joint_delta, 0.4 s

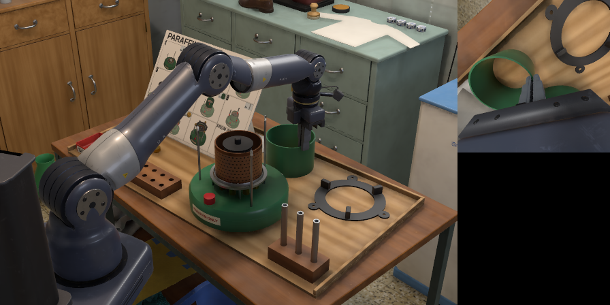R joints 30 69 31 0 80 15, 629 -325 107, -1 0 -100, -70 -71 0, 3. Torso joints 505. Base. Camera -803 -616 946, 81 28 -51, 32 -95 -2

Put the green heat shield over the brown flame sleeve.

R501491497500512499497 B500500500
